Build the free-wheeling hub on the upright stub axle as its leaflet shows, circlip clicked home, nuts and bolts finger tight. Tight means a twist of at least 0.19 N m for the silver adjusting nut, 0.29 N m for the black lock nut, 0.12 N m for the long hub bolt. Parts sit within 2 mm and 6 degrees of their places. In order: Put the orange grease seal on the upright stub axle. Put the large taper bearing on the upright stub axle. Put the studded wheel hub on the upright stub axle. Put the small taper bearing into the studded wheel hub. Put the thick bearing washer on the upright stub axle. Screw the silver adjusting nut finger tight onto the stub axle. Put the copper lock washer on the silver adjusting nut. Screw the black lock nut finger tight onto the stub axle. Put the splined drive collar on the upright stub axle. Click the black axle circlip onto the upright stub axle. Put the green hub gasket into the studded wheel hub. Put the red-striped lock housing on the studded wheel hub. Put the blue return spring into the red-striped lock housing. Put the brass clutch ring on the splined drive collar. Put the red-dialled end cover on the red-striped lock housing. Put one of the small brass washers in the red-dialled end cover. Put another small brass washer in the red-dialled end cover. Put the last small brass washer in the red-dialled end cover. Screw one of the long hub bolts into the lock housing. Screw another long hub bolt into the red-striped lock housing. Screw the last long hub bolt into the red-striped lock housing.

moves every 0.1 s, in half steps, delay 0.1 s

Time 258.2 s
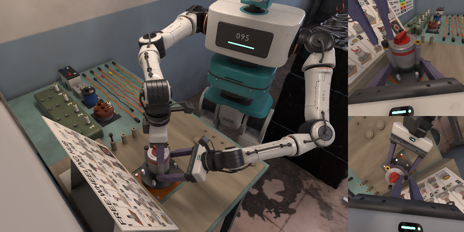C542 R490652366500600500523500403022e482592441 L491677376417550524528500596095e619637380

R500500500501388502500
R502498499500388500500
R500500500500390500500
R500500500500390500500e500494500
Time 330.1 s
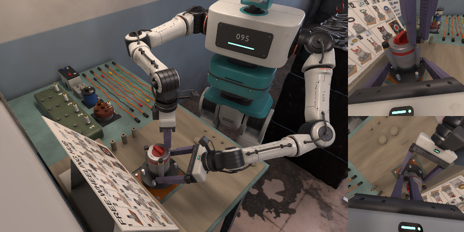C542 R496656385500600501504501400019e468595454 L491677376417550524528500596112e619638380

R501466502 L527488493
R496454512 L540480488
R491450529 L544472487
R480454553 L546468486
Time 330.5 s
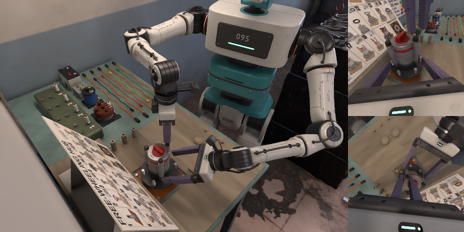C542 R495647388500600500504500400019e466592456 L499673374417550524528500596112e627636378

R472464573 L547466488
R469468582e453488573 L549456488
R470468584500500500500e457472578 L552444484
R474472579e466468573 L552438484
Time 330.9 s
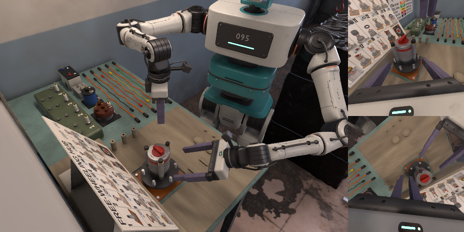C542 R488639404500600499504499400019e456588471 L510663371417550524528500596112e638631376

R477478569 L548440486
R481482551 L538450487
R487486536 L529462492
R493492522 L519474494
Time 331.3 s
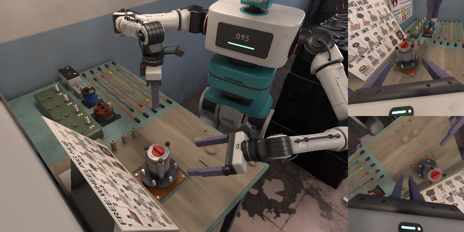C542 R484635416500600499504499400019e452585482 L518652368417550524527500596112e646626375

R496496512 L511484496
L506494498
R499500503
hold
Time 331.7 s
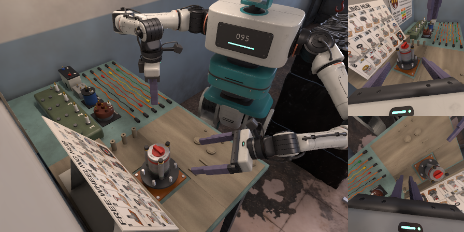C542 R483634418500600500504500400019e451585483 L520650368417550524528500596112e647625375

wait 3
L500498500
L498496501
hold
L500498500
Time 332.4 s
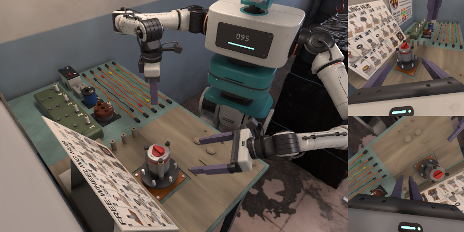C542 R483634418500600500504500400019e451585483 L520650368417550524528500596112e647625375

hold
hold
hold
hold
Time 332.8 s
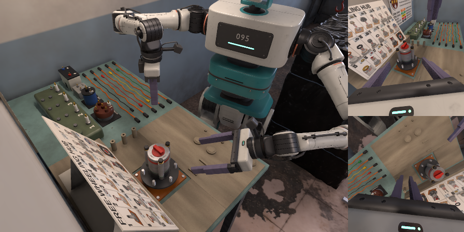C542 R484634418500600500504500400019e451585483 L520650368417550524528500596112e647625375

hold
hold
hold
hold
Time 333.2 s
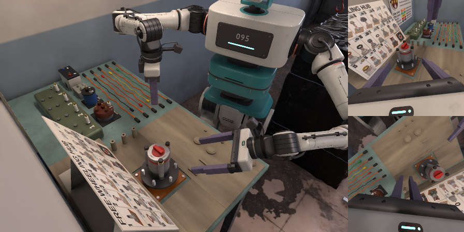C542 R484634418500600500504500400019e451585483 L520650368417550524528500596112e647625375

done
